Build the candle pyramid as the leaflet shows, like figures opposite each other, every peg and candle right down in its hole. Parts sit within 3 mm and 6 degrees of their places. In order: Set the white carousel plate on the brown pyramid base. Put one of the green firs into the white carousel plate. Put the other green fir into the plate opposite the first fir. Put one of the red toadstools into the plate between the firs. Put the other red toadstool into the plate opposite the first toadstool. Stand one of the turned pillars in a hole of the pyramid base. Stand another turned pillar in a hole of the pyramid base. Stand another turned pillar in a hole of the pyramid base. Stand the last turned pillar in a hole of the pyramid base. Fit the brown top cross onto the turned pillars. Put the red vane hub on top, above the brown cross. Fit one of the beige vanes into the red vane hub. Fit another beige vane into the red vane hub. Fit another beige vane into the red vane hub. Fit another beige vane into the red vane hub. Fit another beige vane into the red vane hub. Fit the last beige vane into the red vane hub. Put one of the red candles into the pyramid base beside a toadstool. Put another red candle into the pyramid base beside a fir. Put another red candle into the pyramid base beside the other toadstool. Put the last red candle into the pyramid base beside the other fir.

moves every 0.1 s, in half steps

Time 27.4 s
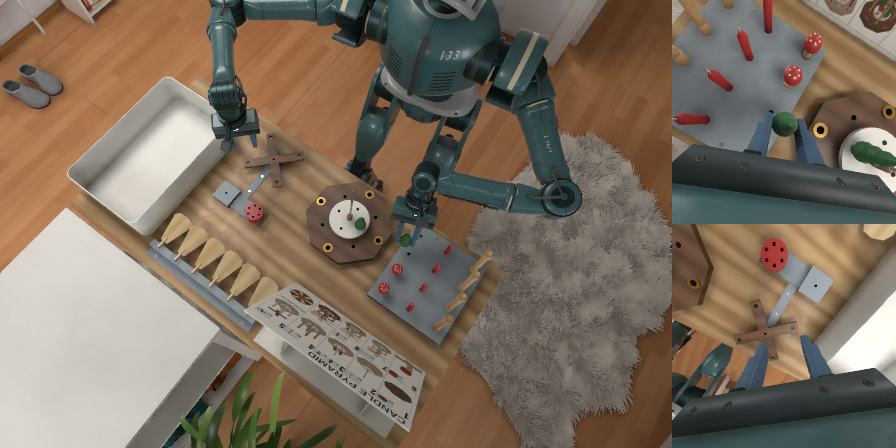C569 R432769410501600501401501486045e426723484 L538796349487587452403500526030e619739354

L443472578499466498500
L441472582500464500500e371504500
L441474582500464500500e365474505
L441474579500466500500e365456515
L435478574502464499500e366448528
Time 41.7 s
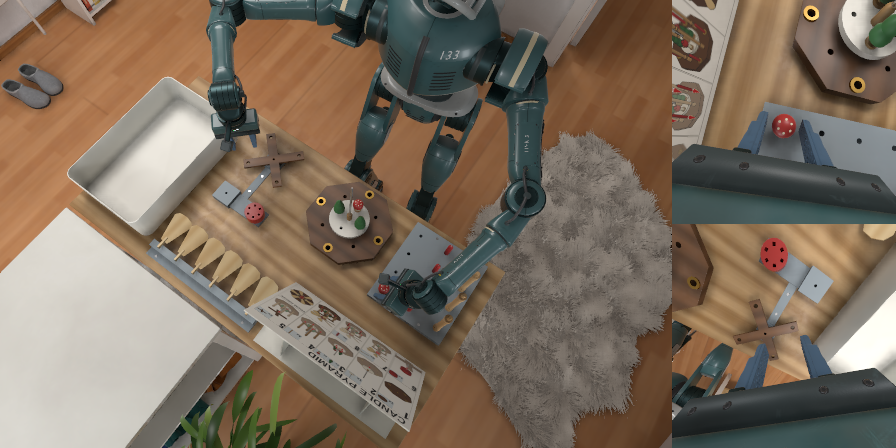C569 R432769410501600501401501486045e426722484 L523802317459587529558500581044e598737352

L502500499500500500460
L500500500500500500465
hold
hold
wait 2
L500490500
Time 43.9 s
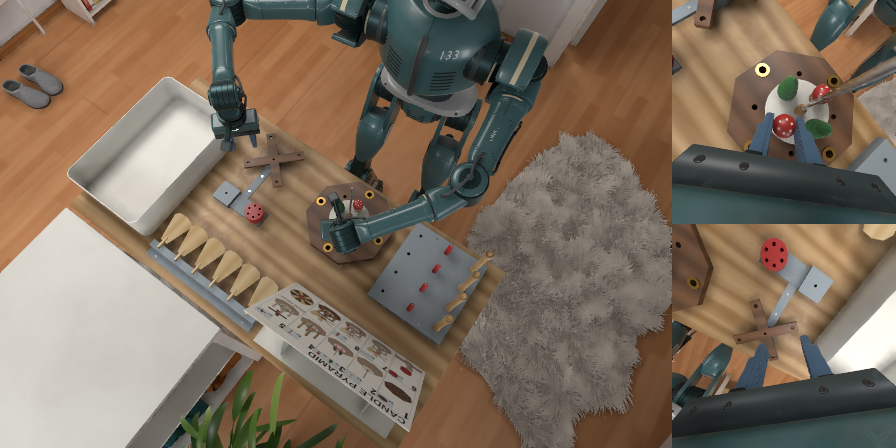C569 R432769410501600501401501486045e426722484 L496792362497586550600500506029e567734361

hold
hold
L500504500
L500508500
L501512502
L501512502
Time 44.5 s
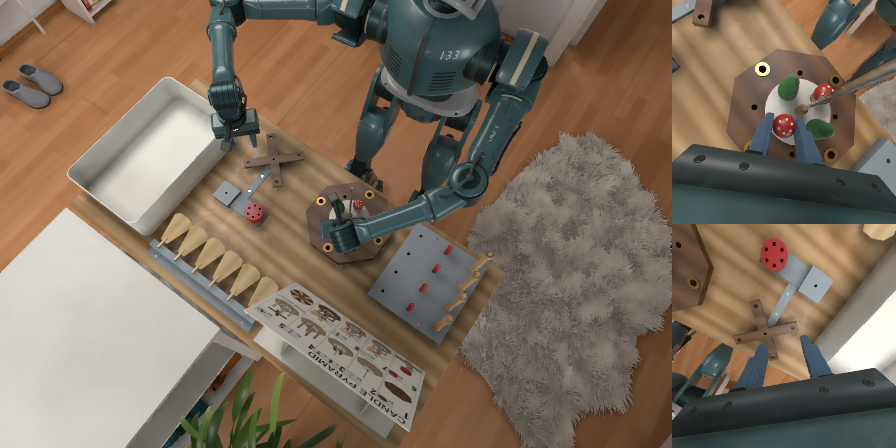C569 R432769410501600501401501486045e426722484 L496794362497586550600501505029e567734361

L500512500
L500514500
L500514500
L500512500
L500506500
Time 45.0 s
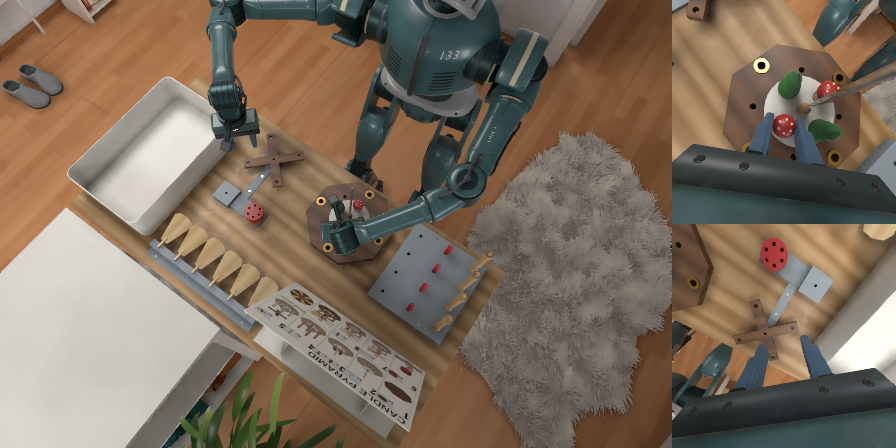C569 R432769410501600501401501486045e426722484 L496797362497586550600501505029e566736362

hold
hold
L500502500500500500510
L500502500500500500507
hold
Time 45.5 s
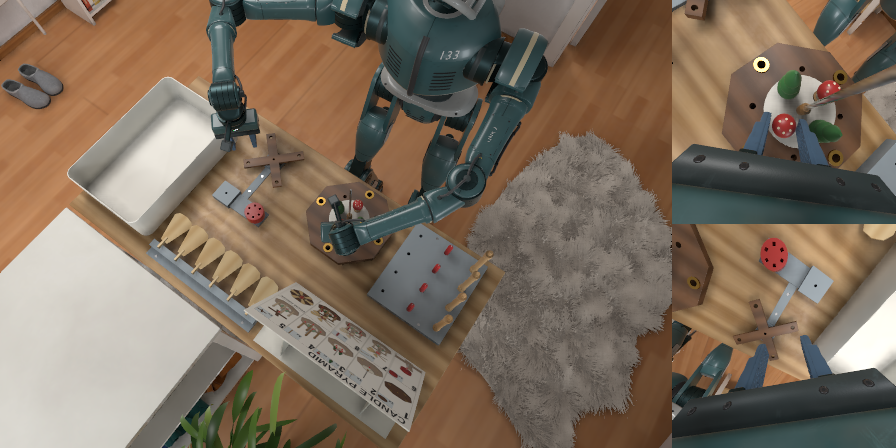C569 R432769410501600501401501486045e426722484 L496798362497587550600501505036e566736362

hold
L500488494
L501470483
L505452469499496498500e500466494
L512442456497492497500
L530442443495480494500
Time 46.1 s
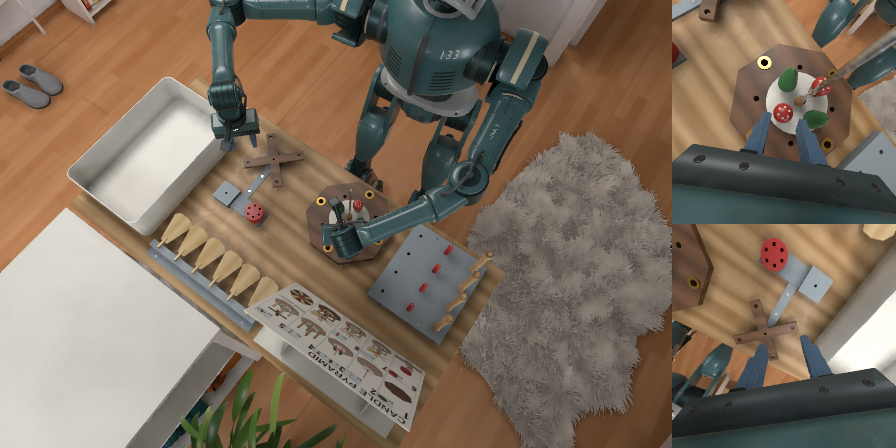C569 R432769410501600501401501486045e426722484 L497790358496587549600500507036e567731361

L552450432489464491500
L568456423487454488500
L574458421485452486500
L573460422485452486500
L573460419485450486500
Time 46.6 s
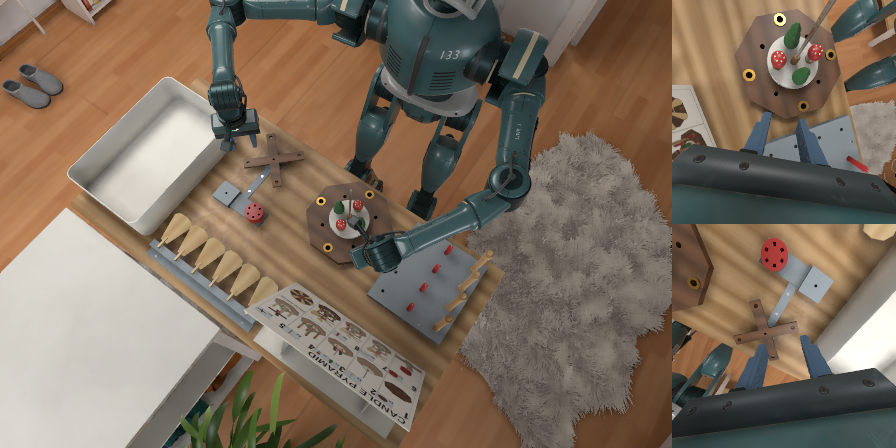C569 R432769410501600501401501486045e426722484 L514777337489593536589493546036e586721353

L574460421485452486500
L576460419484452485500
L576460422484450485500
L577464418485450486500e540466500
L579470417485450486500e534472503
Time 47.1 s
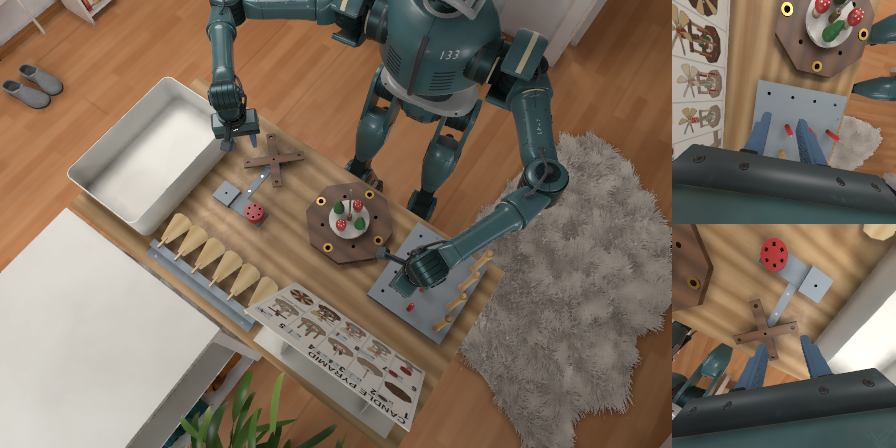C569 R432769410501600501401501486045e426722484 L534766316489598518558492581036e600712351

L580476416484450485500e528476505
L580484418484452485500
L579490420485452486500
L566496433488460489500
L551500449489470491500
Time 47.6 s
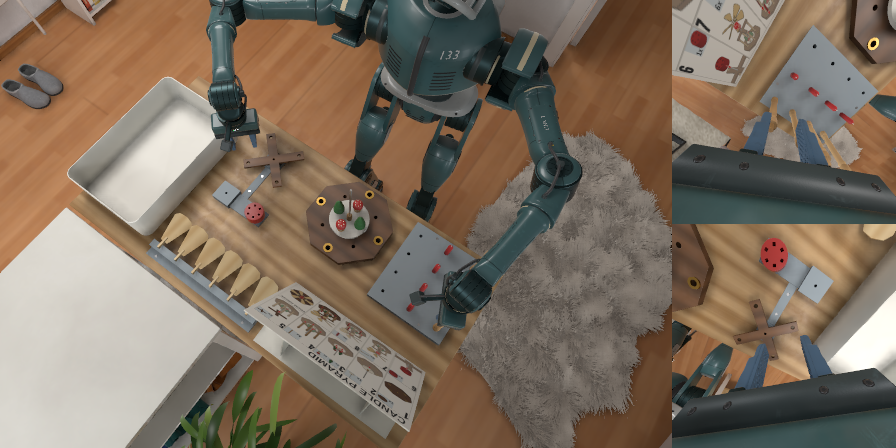C569 R432769410501600501401501486045e426722484 L555762295497600503518498598036e604709352

L529502470492484494500
L511502488497494497500
hold
L498500501500500500500
hold
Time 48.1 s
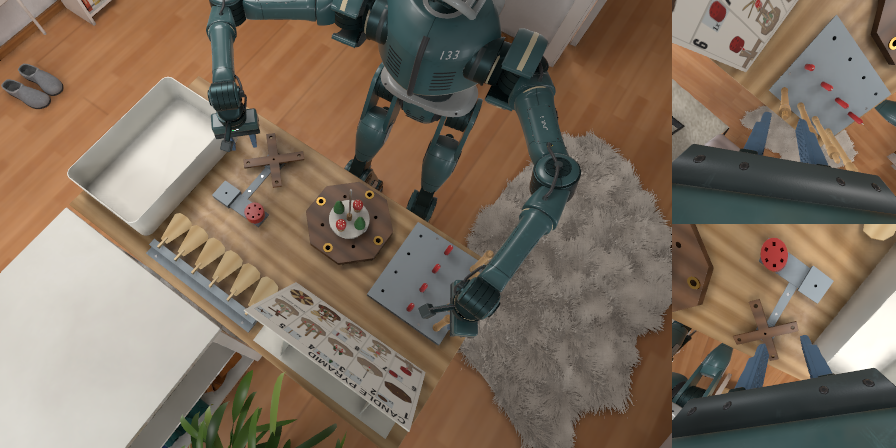C569 R432769410501600501401501486045e426722484 L558763292499600500510500599036e604709351

hold
L500516500
L500532503
L500546503
L501546502
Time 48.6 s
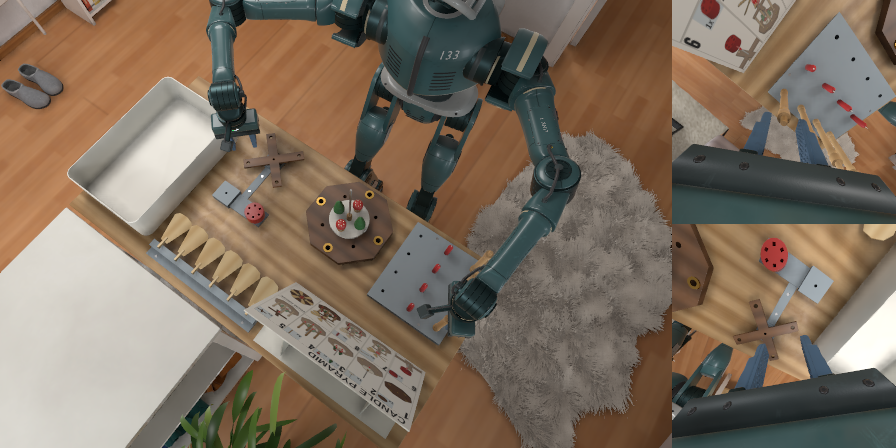C569 R432769410501600501401501486045e426722484 L558767292499600500510500599036e604711351

L501546502
L500536500
L500526500
L500516500
L500508500
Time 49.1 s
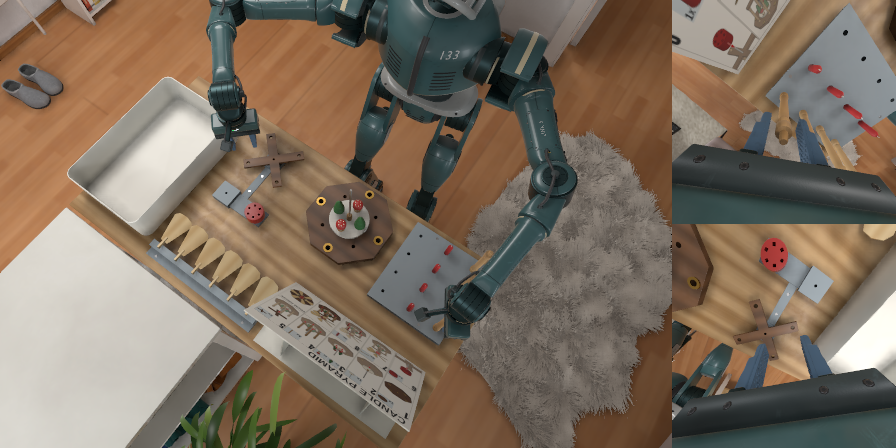C569 R432769410501600501401501486045e426722484 L558776292499600500510500599036e605715351

hold
hold
L498500501500500500464
hold
hold
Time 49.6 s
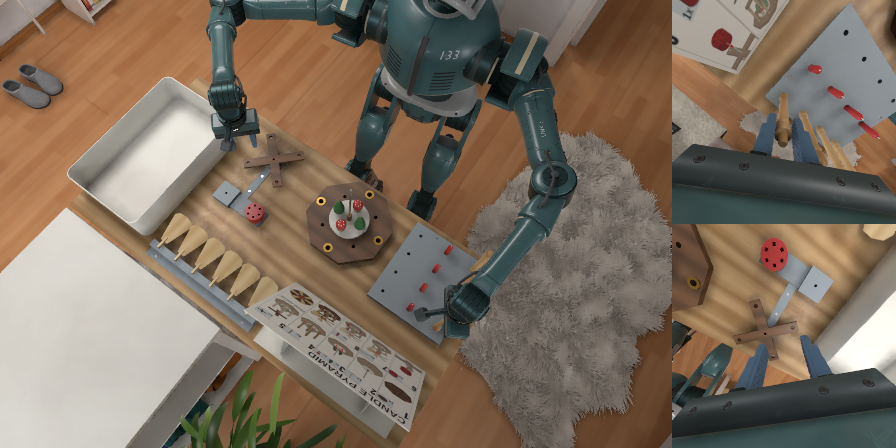C569 R432769410501600501401501486045e426722484 L558777292499600500510500599020e605715351

hold
hold
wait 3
L502492499
L502484499
L500480500
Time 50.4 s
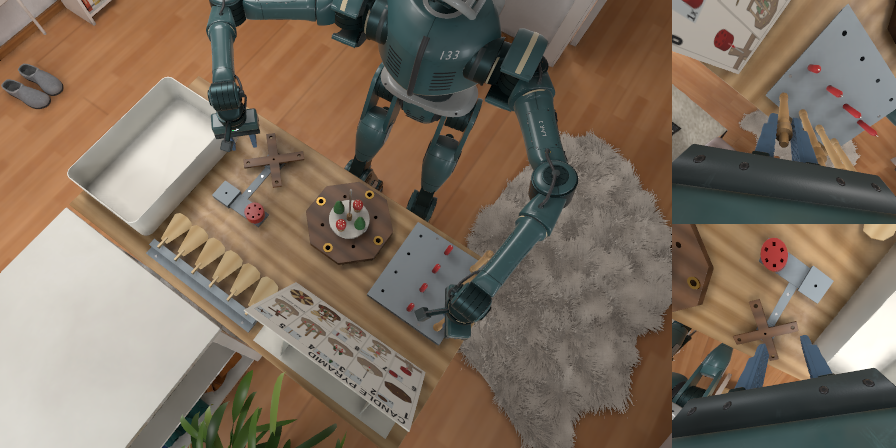C569 R432769410501600501401501486045e426722484 L558775292499600500510500599019e605715351

L497476500
L484468503
L465462509
L433472517
L407484527
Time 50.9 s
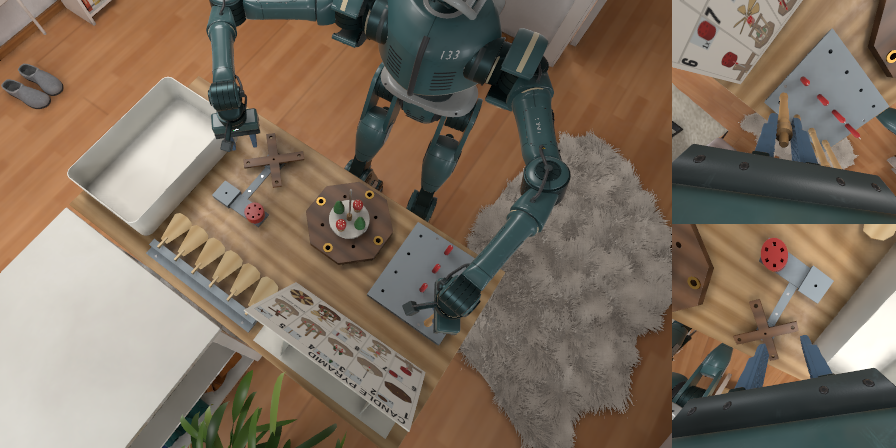C569 R432769410501600501401501486045e426722484 L549768294499600500510500599019e599712351

L396494536
L397498546
L403500559
L411500568e462486514
L416498574
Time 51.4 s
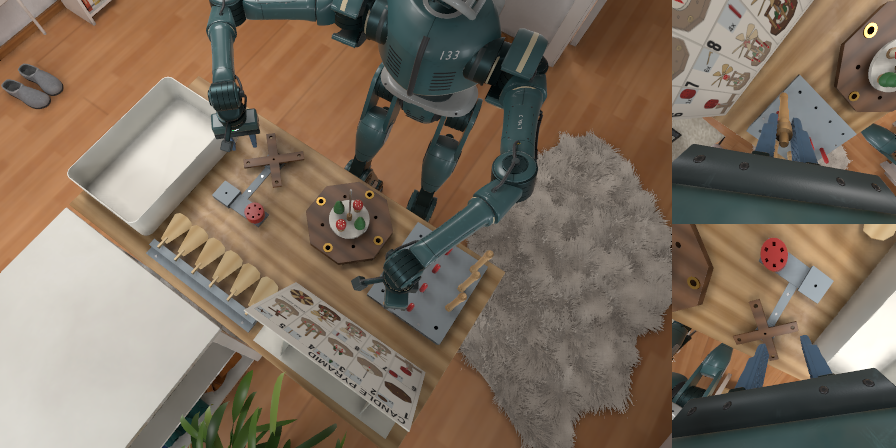C569 R432769410501600501401501486045e426722484 L523767309500600500510500599019e584711354

L419498577
L420500579
L419502580
L419500580
L420500579
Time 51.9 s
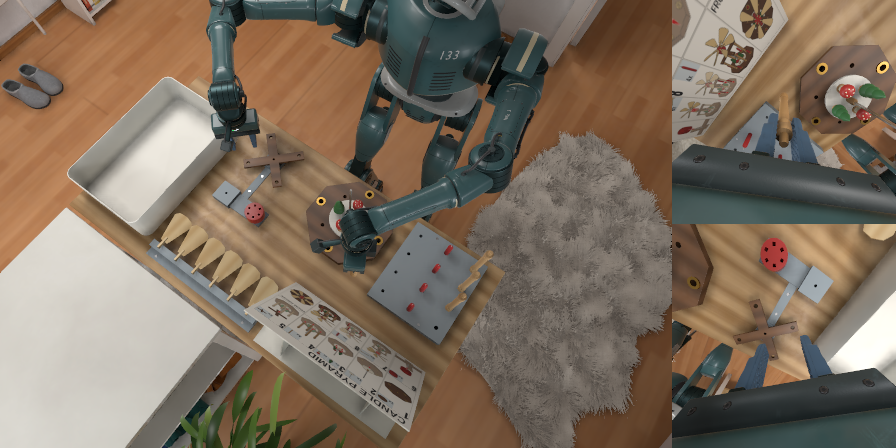C569 R432769410501600501401501486045e426722484 L502767329500600500510500599019e572709359

L424500583
L431500588
L441500595
L454500597
L465500598
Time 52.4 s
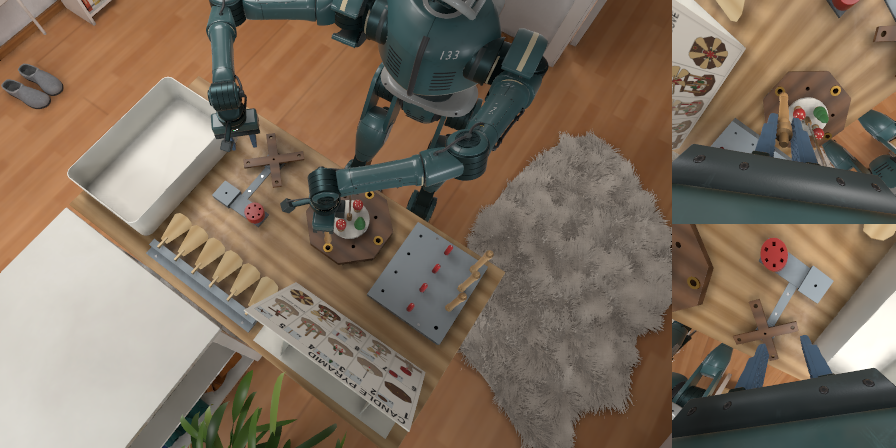C569 R432769410501600501401501486045e426722484 L486767354500600500510500599019e560708366

L473502591
L484512564
L492522533
L498518513
hold
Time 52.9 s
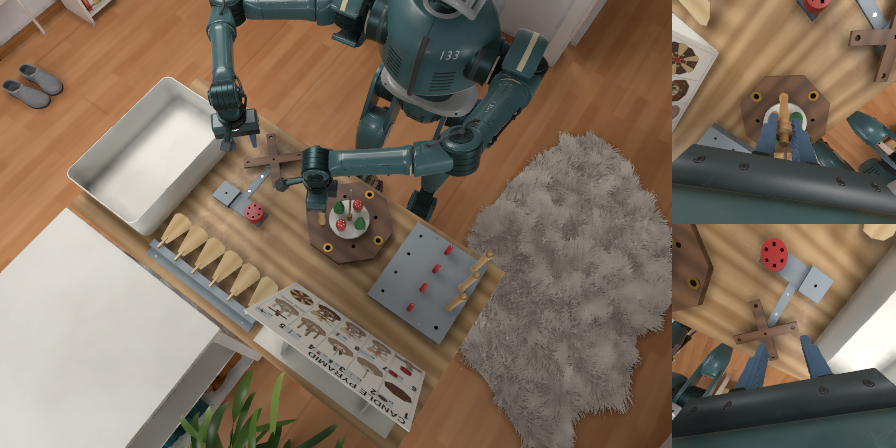C569 R432769410501600501401501486045e426722484 L483771366500600500510500599019e557708368

L500500500
hold
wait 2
L500506503
L501512504
L501514504
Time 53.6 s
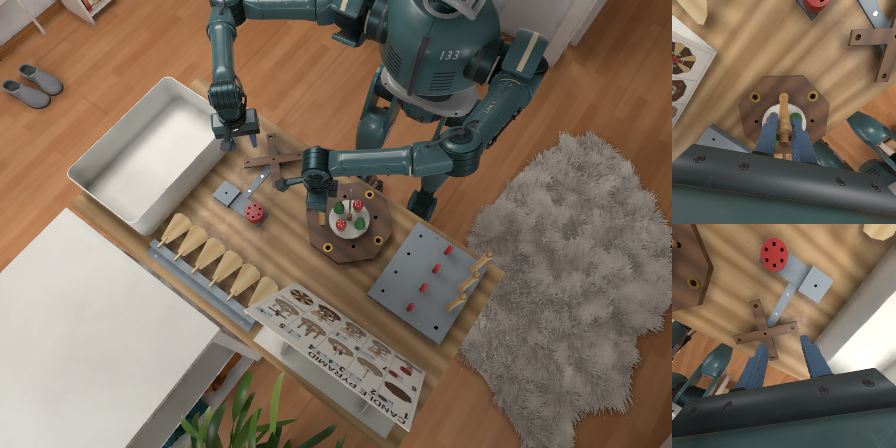C569 R432769410501600501401501486045e426722484 L483772366500600500510500599019e557708368

L500512500
L500514500
L500516500
L500520500e498502501
L500522500
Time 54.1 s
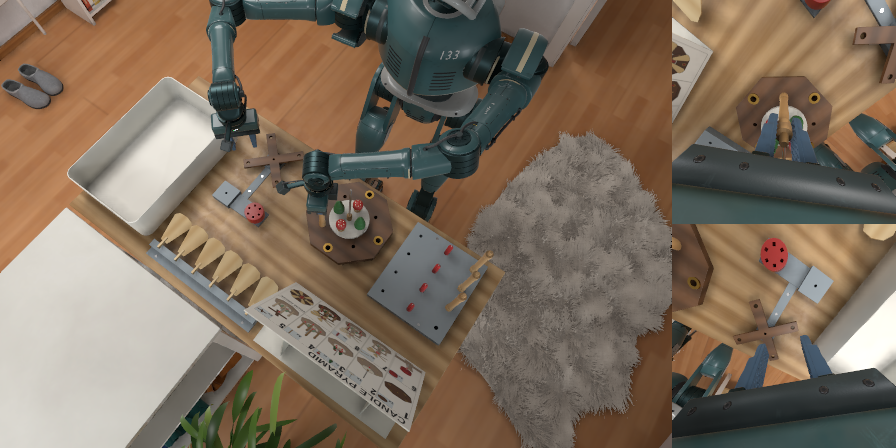C569 R432769410501600501401501486045e426722484 L483777366500600500510500599019e557710368

L500514503
hold
hold
L500504500
L500504500500500500513
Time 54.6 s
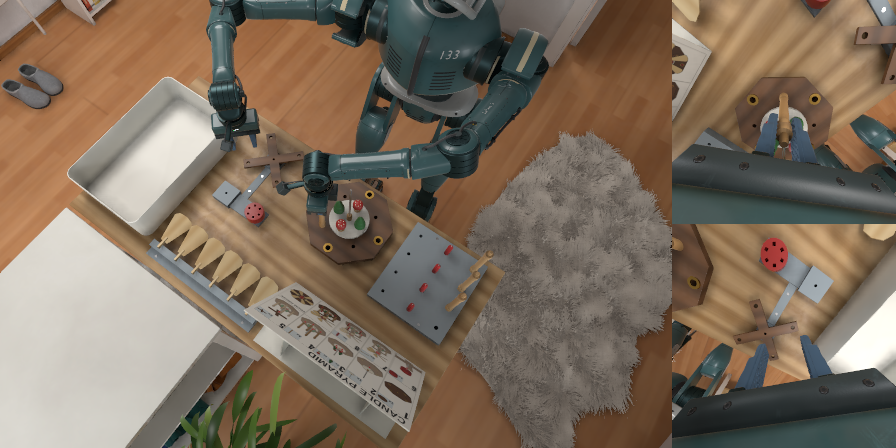C569 R432769410501600501401501486045e426722484 L483777366500600500510500599019e556710368

hold
hold
hold
L500496500
L500478500
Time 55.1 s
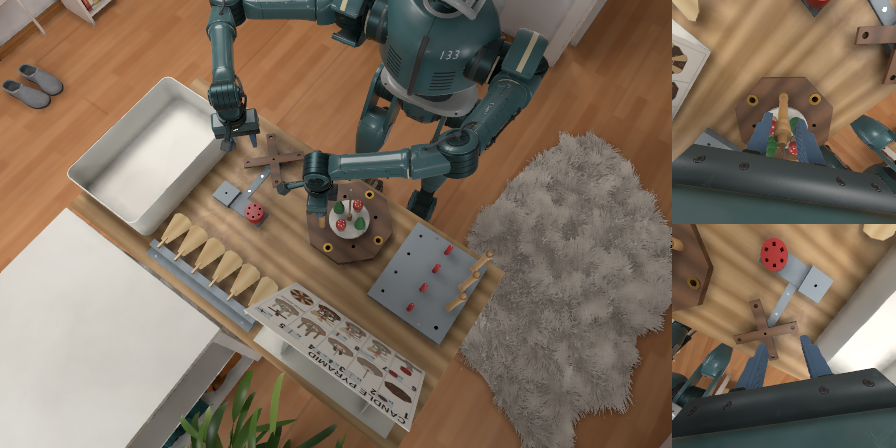C569 R432769410501600501401501486045e426722484 L483778366500600500510500599032e556710368

L502456499500500500504
L506436495
L514430488
L542450466
L571478447
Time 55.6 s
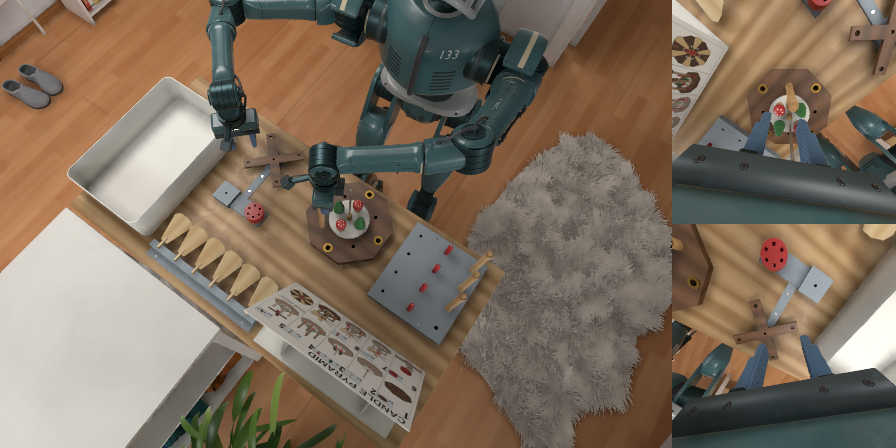C569 R432769410501600501401501486045e426722484 L487763363500600499510501599036e561703366

L590494436503500500500
L594498441
L598500448
L600500454
L605500463e598492479
